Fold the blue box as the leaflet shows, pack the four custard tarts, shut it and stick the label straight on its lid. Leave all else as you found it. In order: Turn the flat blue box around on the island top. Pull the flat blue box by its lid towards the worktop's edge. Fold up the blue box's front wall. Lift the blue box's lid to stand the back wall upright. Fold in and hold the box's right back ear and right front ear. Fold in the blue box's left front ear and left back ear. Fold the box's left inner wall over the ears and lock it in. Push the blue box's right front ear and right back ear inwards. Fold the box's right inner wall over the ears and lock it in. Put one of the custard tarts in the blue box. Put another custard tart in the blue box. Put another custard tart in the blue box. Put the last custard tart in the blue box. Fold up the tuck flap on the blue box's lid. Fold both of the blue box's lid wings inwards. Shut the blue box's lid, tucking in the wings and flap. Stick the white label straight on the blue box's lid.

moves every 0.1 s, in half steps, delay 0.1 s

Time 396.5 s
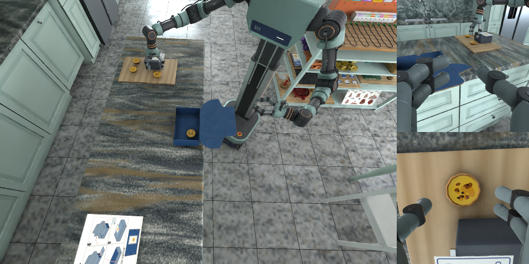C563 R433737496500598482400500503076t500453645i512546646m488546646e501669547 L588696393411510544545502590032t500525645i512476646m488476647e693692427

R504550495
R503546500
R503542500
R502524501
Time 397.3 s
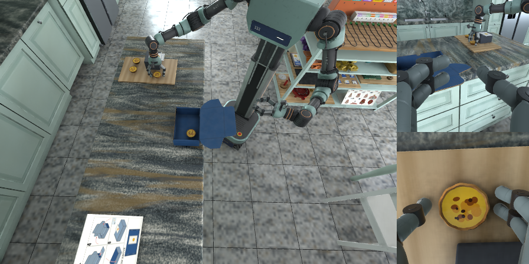C563 R433750495500598482400500503076t500453645i512546646m488546646e504675538 L589696393411510544545502590032t500525645i512476646m488476647e693692427

hold
Rt500505500i500495500m500495500
hold
Rt500505500i500495500m500495500
Rt500505500i500495500m500495500
Rt500505500i500495500m500495500
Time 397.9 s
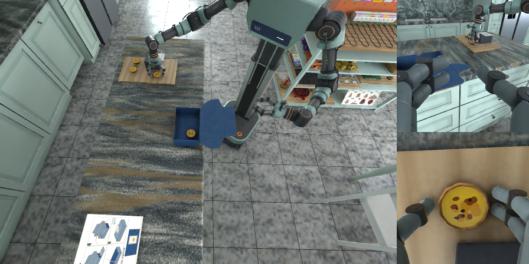C563 R433750495500598483400500503067t500457646i512542646m488542646e504675538 L588696393411510544545502590032t500525645i512476646m488476647e693692427

Rt500505500i500495500m500495500
Rt500505500i500495500m500495500
Rt500505500i500495500m500495500
Rt500505500i500495500m500495500
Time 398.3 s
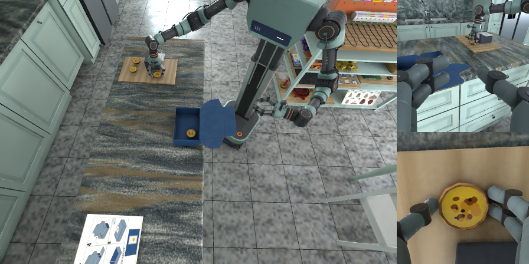C563 R433750495500598483400500503057t500463646i512537647m488537647e504675538 L589696393411510544545502590032t500525645i512476646m488476647e693692427

Rt500500499i500495500m500499500
Rt500499500i500495500
Rt500501500i500499500
Rt500506500i500499500m500497500
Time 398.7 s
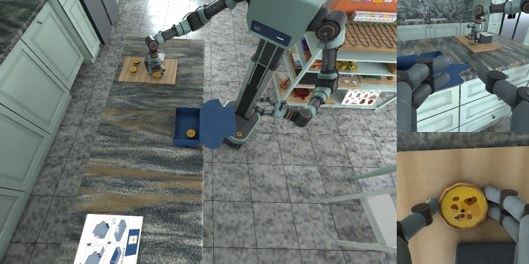C563 R433750495500598483400500503052t500464645i512532647m488535647e504675538 L589696393411510544545502590032t500525645i512476646m488476647e693692427

Rt500507499m500496499
R502488501i500498499
R500470503i500496499
R500452506
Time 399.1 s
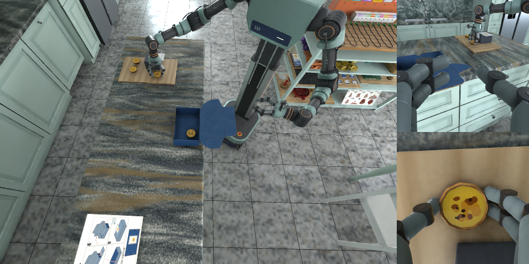C563 R433750495500598482400500503050t500466645i512532647m488535646e504675538 L588696393411510544545502590032t500525645i512476646m488476647e693692427

R502440507m500496500
R502424510
R504410511
R512414495500508500500
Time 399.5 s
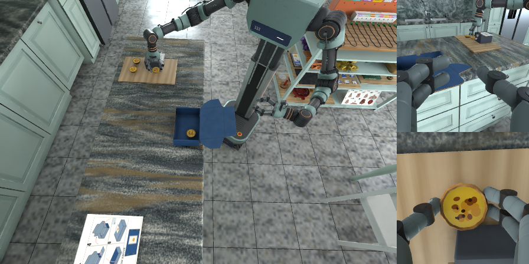C563 R432737496499598483400500503049t500467645i512531646m488534646e502670545 L588696393411510544545502590032t500525645i512476646m488476647e693692427

R529432470500520500500
R541458446500530500500
R548482433500536500500
R547496427498538499500
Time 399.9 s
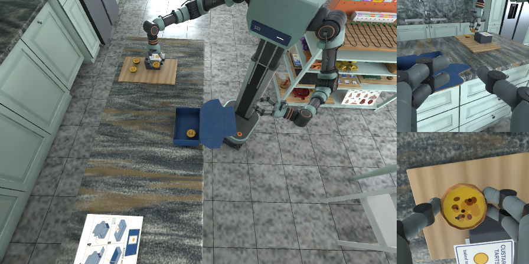C563 R437723491497599483401499515048t500467645i512531646m488533647e501665551 L588696393411510544545502590032t500525645i512476646m488476647e693692427

R547500427498536499500
R550500427498538499500
R547500430500538500500
R549500428500538500500
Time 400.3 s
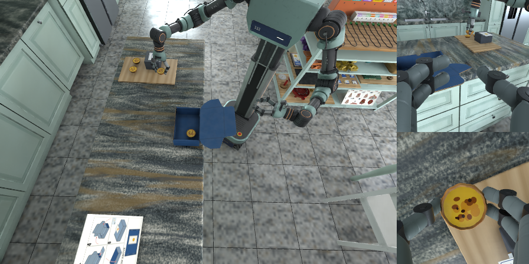C563 R447724475493598484409500542047t500467645i512531646m488533647e505675543 L588696393411510544545502590032t500525645i512476646m488476647e693692427

R549500428500536500500
R549500428500536500500
R547500427500536500500
R549500428500538500500
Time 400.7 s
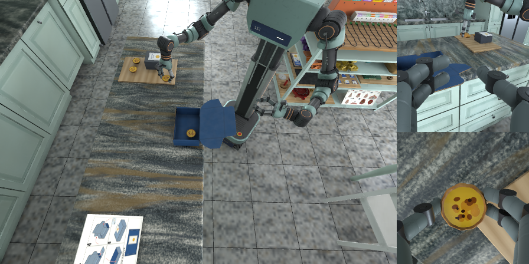C563 R457724459489598487424500565047t500467645i512530646m488533647e512685527 L589696393411510544545502590032t500525645i512476646m488476647e693692427

R549500428500538500500
R549500428500536500500
R549502428500536500500
R546502429500538500500
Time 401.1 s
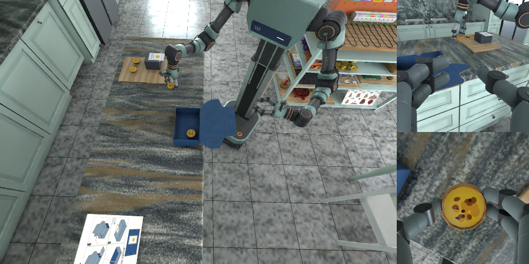C563 R466725444486599491445500583047t500468645i512530646m488533647e522691509 L589696393411510544545502590032t500525645i512476646m488476647e693692427

R547500427500538500500
R546500429500536500500t500504500m500496499
R547500430499536502500
R546500431499536502500
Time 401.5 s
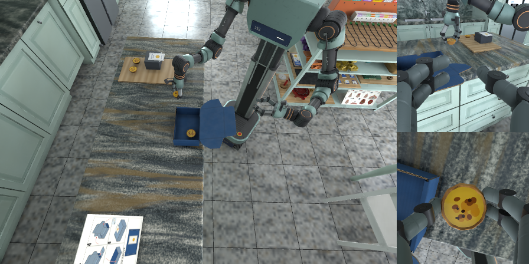C563 R476725428484599495470500595047t500468645i512530646m488533647e532690491 L589696393411510544544502590032t500525645i512476646m488476647e693692427

R549500428500538500500
R546500429500538500500
R546500429499538502500t500504499i500497500
R536500446499528502500
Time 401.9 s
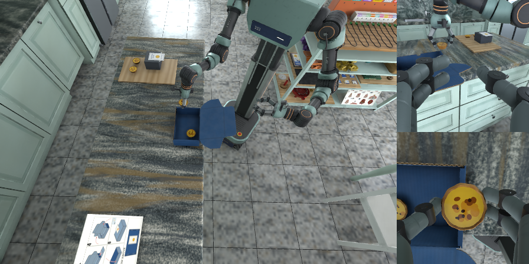C563 R486726412483599500497499600046t500468646i512530646m488532646e540685477 L589696393411510544544502590032t500525645i512476646m488476647e694692427

R518498476498514499500
R504498498498504499500
R498498506
hold
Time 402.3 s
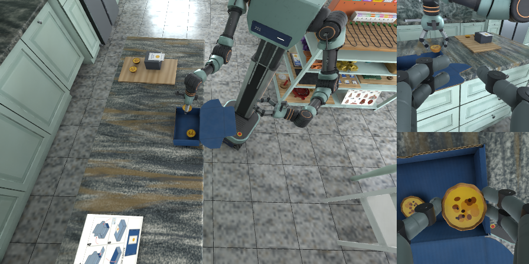C563 R491726405483598502511500599045t500468645i512530646m488532646e542681471 L589696392411510544545502590032t500525645i512476646m488476647e694692427

B500500505
B499500517
B499500529
B499500530
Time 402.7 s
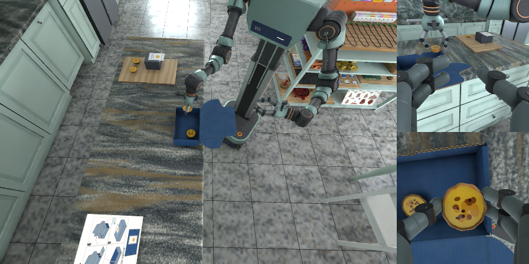C563 R492726402483599501508500600045t500469645i512530646m488532646e543681469 L591696392410510542543502590032t500525645i512476646m488476647e695692428

B499500519
hold
hold
hold
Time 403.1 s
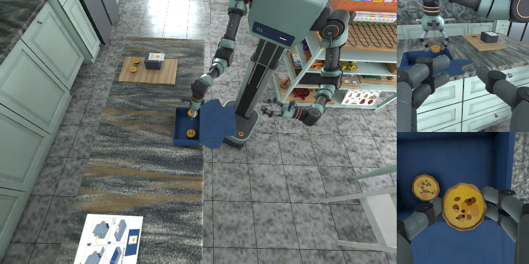C563 R499726395482598501502500600045t500469645i512530646m488532646e545681465 L599696391408510537537502593032t500525645i512476646m488476647e700692433

hold
hold
hold
hold
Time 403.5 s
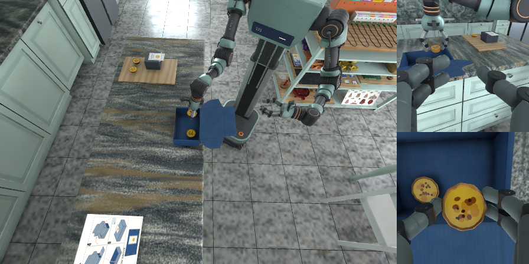C563 R498726395483598500502500600045t500469645i512530646m488532646e545681465 L597696391408510537537502593032t500525645i512476646m488476647e699692433

hold
hold
R500534503
R502568501
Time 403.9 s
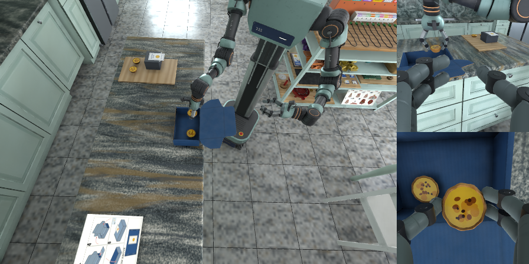C563 R499726395483598500502500600045t500469645i512530646m488532646e545681465 L598696391408510537537502593032t500525645i512476646m488476647e699692433

R502586504
R500576503
R500566503
R500554503
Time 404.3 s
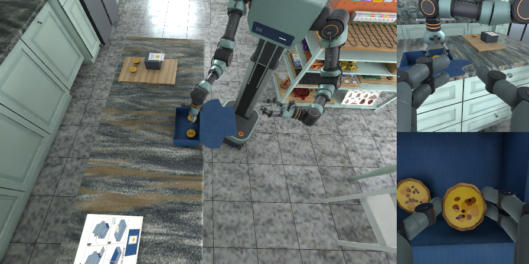C563 R499742396483598501502500600045t500469645i512530646m488532646e544682467 L598696391408510537537502593032t500525645i512476646m488476647e699692433

R500538503
R500524503
R500510503
hold
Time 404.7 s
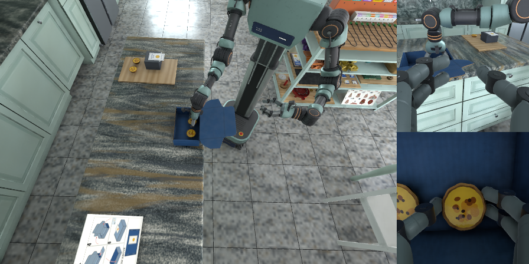C563 R499752395483598501502500600045t500469645i512530646m488532646e543682466 L598696391408510537537502593032t500525645i512476646m488476647e699692433

hold
Rm500497500
Rt500501500i500499500m500499500
Rt500499500i500501500m500501500
Rt500498500i500502500m500502500
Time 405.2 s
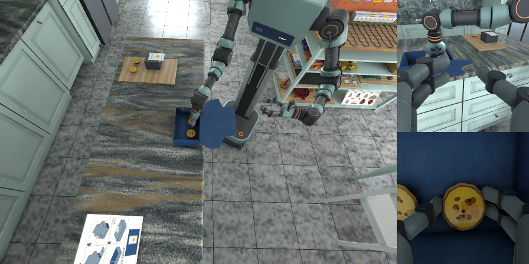C563 R499752396483598500502500600045t500469645i512530646m488532646e543682466 L598696391408510537537502593032t500525645i512476646m488476647e699692433

R500498503t500496500i500504500m500504500
Rt500495500i500505500m500505500
Rt500494500i500508500m500506500
Rt500495500m500504500
